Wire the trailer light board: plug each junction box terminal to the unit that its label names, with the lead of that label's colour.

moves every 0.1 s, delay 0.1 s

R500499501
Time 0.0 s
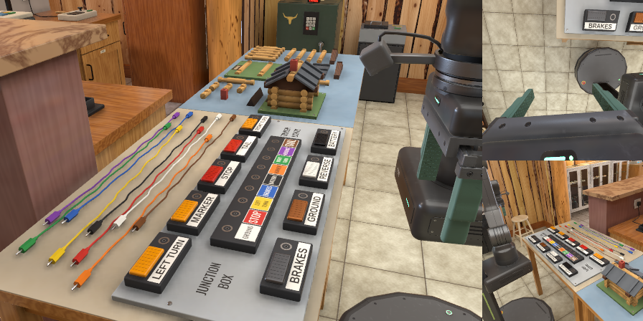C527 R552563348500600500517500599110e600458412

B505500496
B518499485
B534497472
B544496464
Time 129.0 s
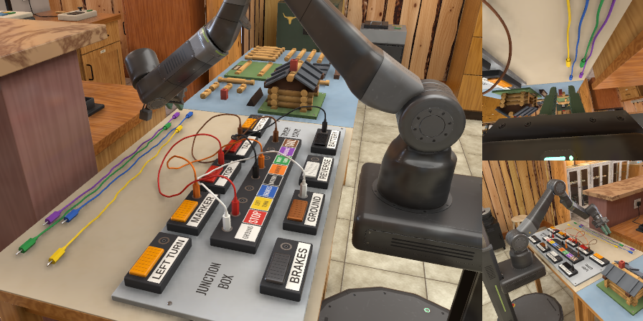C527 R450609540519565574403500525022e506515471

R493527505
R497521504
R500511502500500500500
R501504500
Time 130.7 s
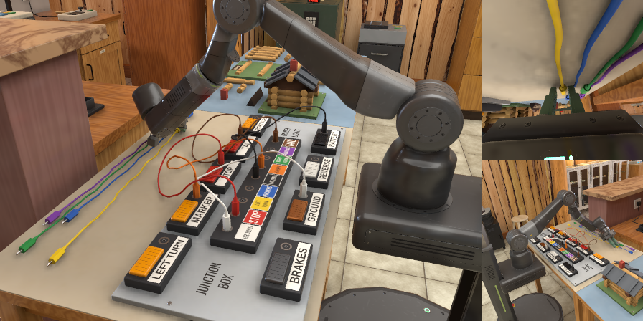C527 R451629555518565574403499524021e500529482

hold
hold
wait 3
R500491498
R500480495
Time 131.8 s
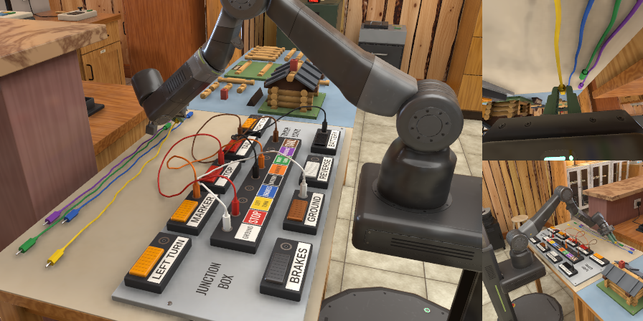C527 R452616550516568572403498524014e507515477

R514458465486502509500
R517462460483502510500
R520468456481502511500
R522473453481502511500
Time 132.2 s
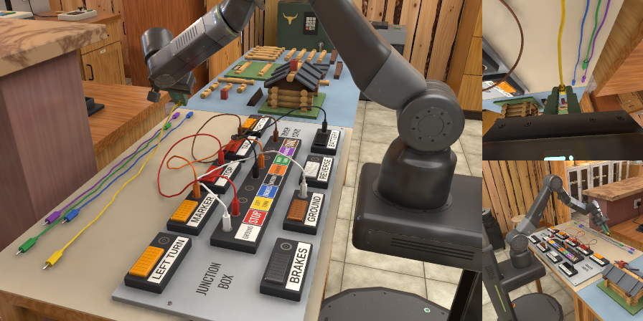C527 R459599534507583555404490527014e524495469

R523478449480502510500
R524482447479503510500
R525486446478503510500
R525489444477503510500
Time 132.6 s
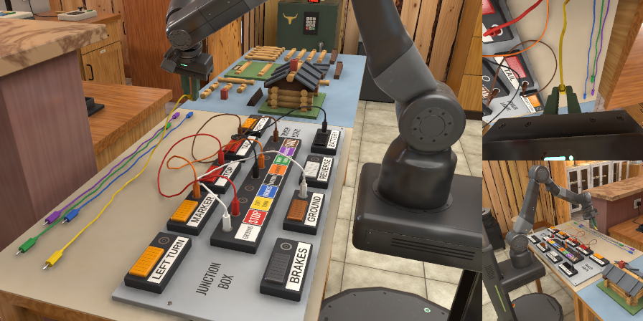C527 R469590512494596528407484534014e544481462

R525492443477503509500
R525494443477503509500
R525497444476503508500
R525499444476503508500
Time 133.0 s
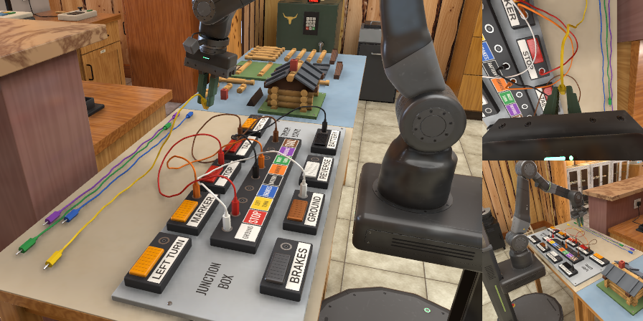C527 R480587488481598495411485543014e560474458

R525502444476502507500
R525507445476502507500
R523514447477502506500
R522521450478502505500
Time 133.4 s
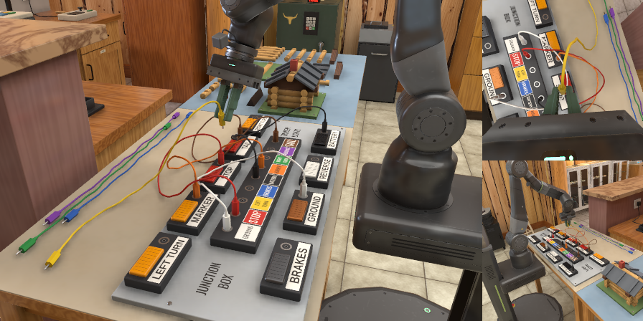C527 R491589464470588463414492551014e568471456

R519529457483501504500
R515536465489500502500
R511538475
R507536485498500500500
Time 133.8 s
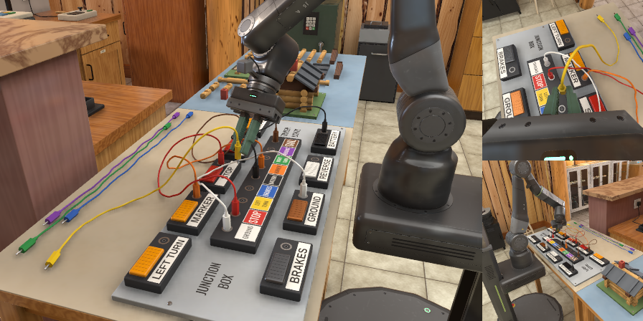C527 R498600448466577447415499553014e561474458

R504529493
R502523498
R501516500
R501510500
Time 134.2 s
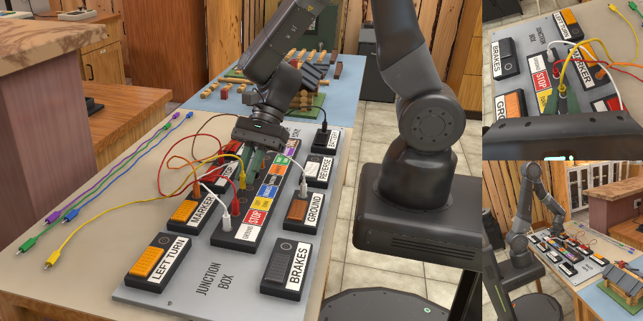C527 R500614444466576445415500553014e545480463

R501507500
R500507500
hold
hold
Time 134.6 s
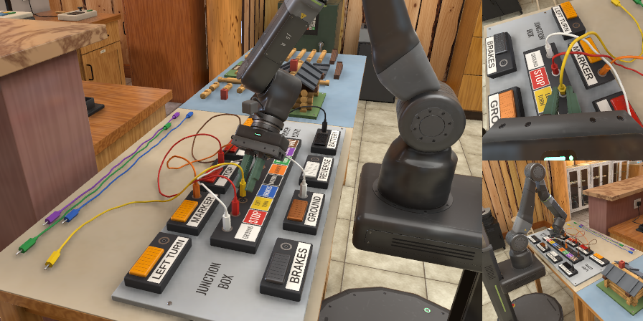C527 R500618444466576445415500553014e542482464

R501500500
hold
hold
R500504500
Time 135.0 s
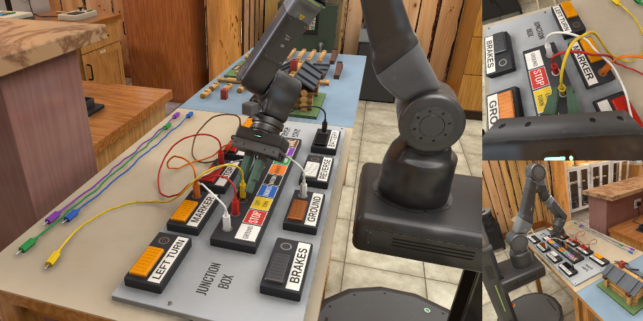C527 R500618444465576445415500553014e542482464

R500508500
R500510500
R500510500
R500509500
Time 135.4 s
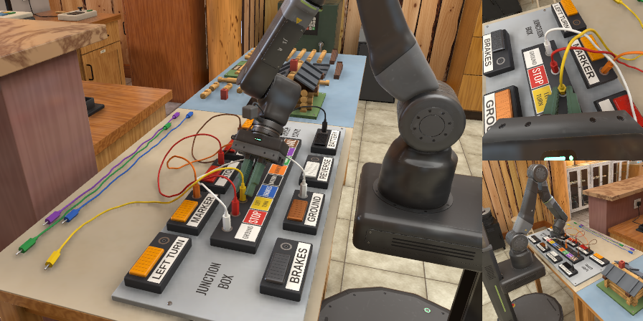C527 R500620444465576445415500553014e539484466

R500505500
R500502500
R501498500
hold
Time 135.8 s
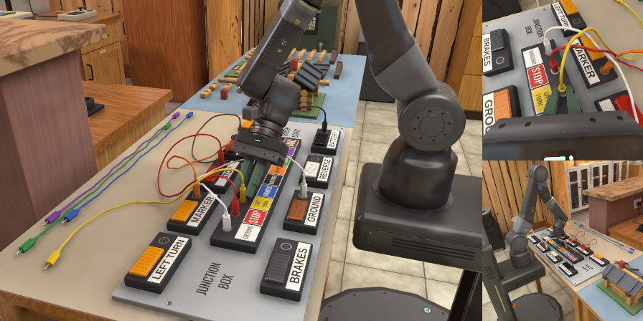C527 R500620444465576445415500553014e539484465

R501497500
hold
hold
R501497500500500500510
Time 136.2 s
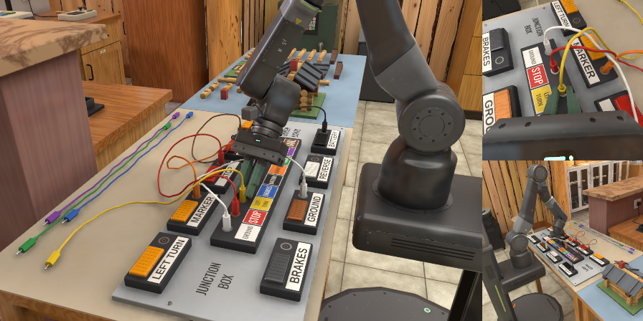C527 R500620444466577446415500553014e539484465

R501497500500500500508
R501497500499500501500
hold
R502496503
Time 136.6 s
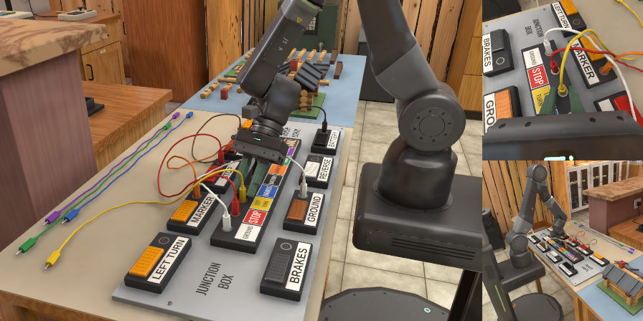C527 R500620444465576445415500553022e540483465

R504488506
R507478509
R507468509
R500461506499502498500
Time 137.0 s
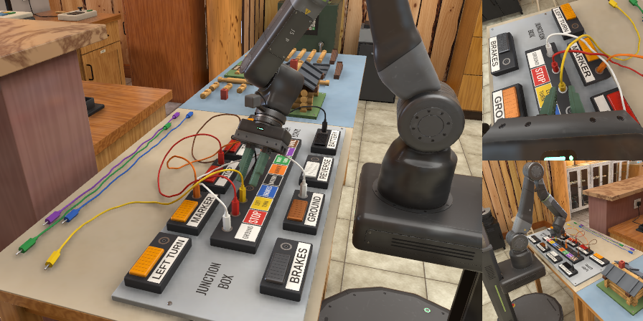C527 R502611448465576445415500553022e551478463

R489457501497506495500
R477463496493511490500
R469476493489517485500
R464488491487521481500
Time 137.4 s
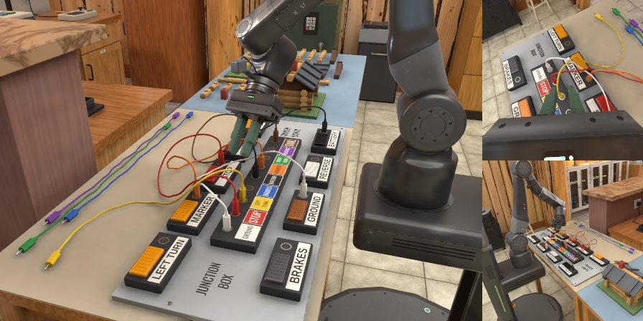C527 R494596447468576443426517565022e561474458

R465493490487522480500
R466495490487522479500
R467496491487522479500
R467497491488522479500
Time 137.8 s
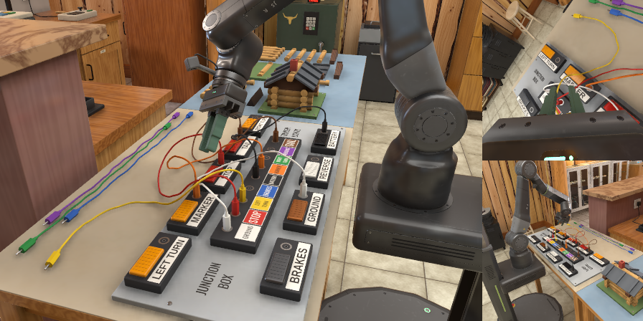C527 R480593443472575440456546577022e554476457

R467497490489522479500
R467498490489522479500
R467499491489522478500
R467499491489521478500
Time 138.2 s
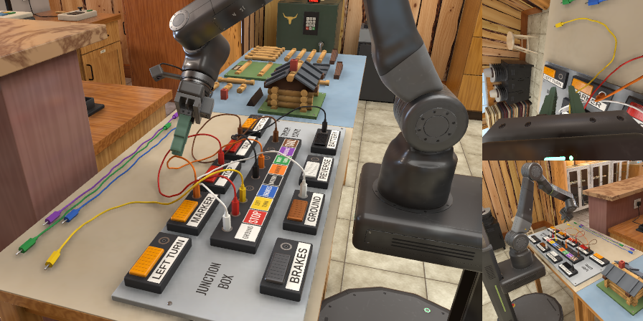C527 R465593438476573436500566575022e543481457

R467500490489521478500
R468501490490521477500
R468501490490521477500
R468502490491521477500
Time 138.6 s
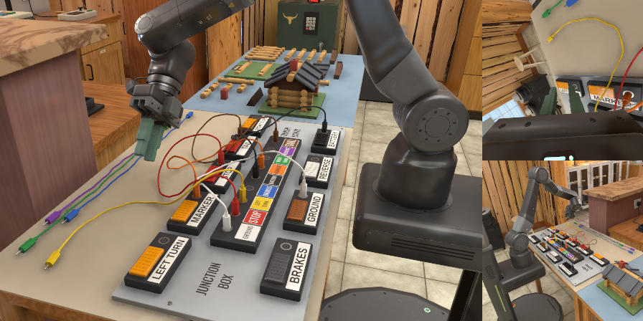C527 R450593434481571432546567558022e531488456

R468504490491520477500
R468506489491520476500
R468507489492520476500
R469509489492520476500
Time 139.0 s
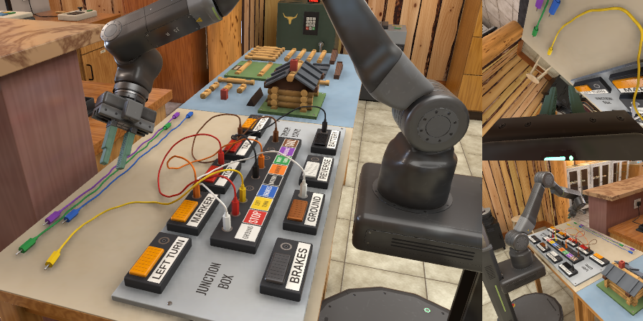C527 R434596428486569429584546527022e517500455

R471512489492520476500
R471517488493519475500
R471522487493518476500
R475528487495515480500
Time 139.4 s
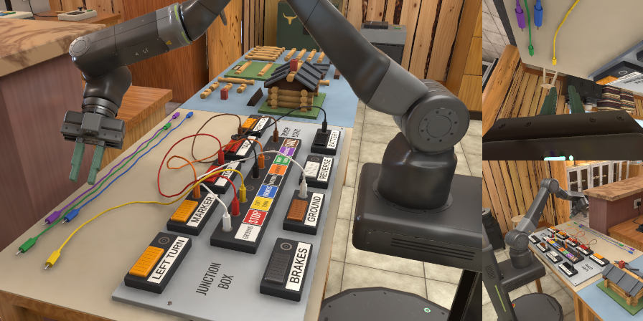C527 R421604423491565425599512498022e505514453

R481532489497510488500
R488531491498505495500
R494526494
R498516496
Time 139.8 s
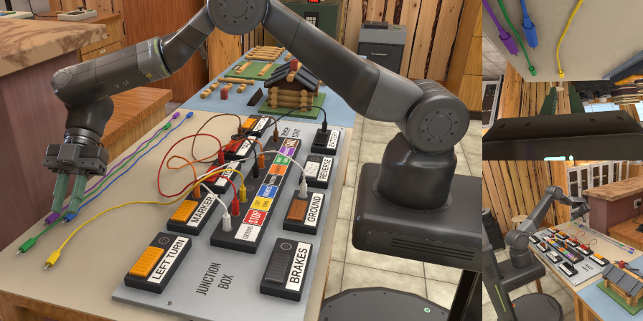C527 R415617418492564424599499489022e497526452

R501506499
hold
R501499501
hold
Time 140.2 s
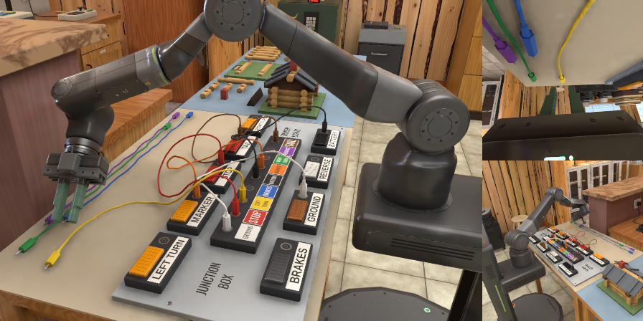C527 R415619418491564424599500488022e496527452

R500501495500499500500
R499504486500498500500
R498509478500496500500
R497512475500495500500
R497513476500496500500
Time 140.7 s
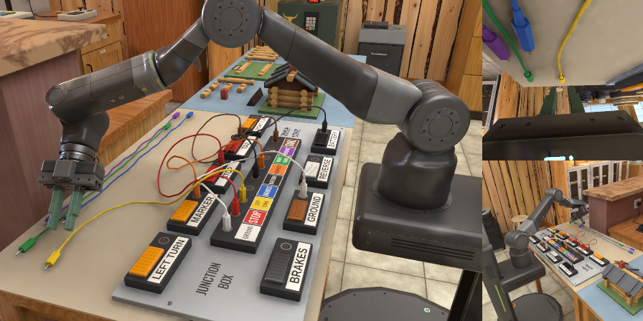C527 R414621413494564424600500492022e495530449

R498514481
R499513488500499501500
R500510494
R501506498
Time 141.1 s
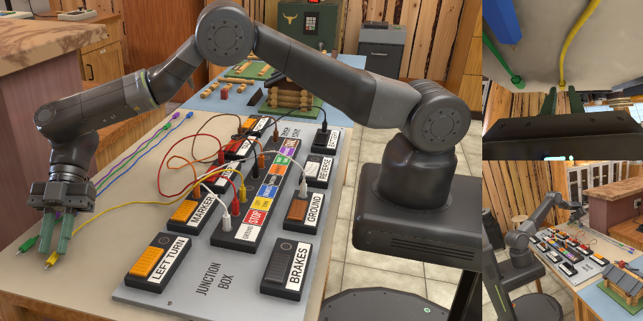C527 R412628404497565424600500496022e492537443

R501502500
hold
R501499501500500500479
hold
hold
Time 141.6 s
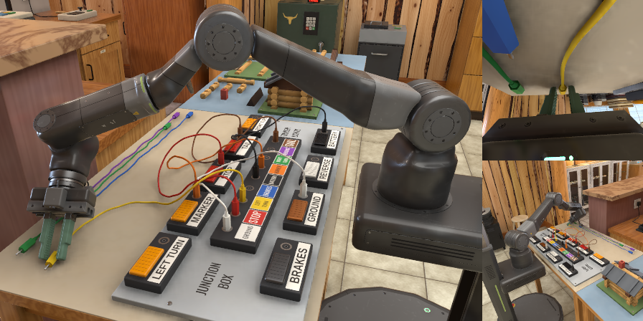C527 R413629403497564424600500496022e492537443

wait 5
R501499501
hold
hold
R502490502
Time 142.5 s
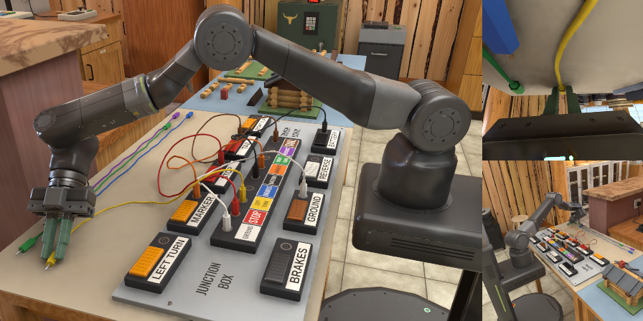C527 R413629404497564424600500496014e492537443

R502479504501500501500
R504466505505500503500
R507459505511499505500
R510455505517498508500
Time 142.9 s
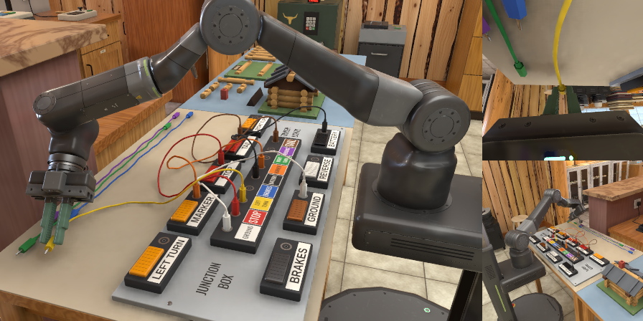C527 R414617405494570429600505497014e497525442

R513456503522497510500
R517458502524497510500
R521461500525496510500
R525466500526495509500
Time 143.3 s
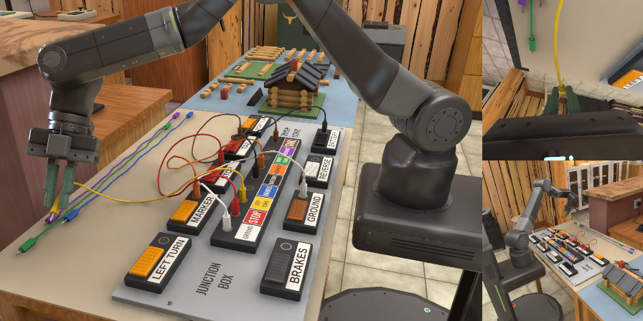C527 R421599406485588456598520506014e513504434

R530471501526495508500
R534477502526495506500
R537482503526495505500
R538489503526495504500
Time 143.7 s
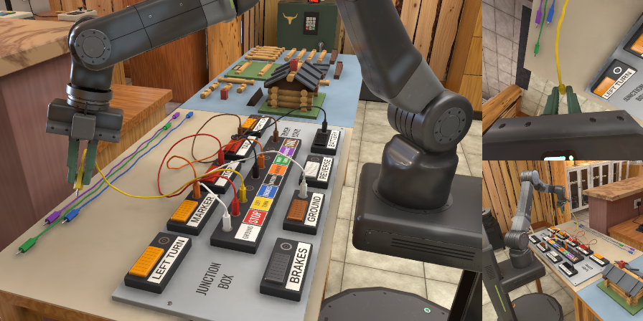C527 R435589407477597490594525522014e531491427

R539493504526495504500
R538499504526495503500
R538504504526495501500
R534513503527495500500
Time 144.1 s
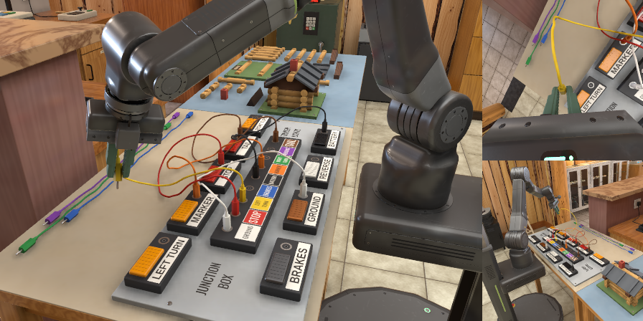C527 R449588409472594521591519536014e540486422

R530520502526496500500
R524531501523496499500
R519540501519497498500
R512541502512499499500
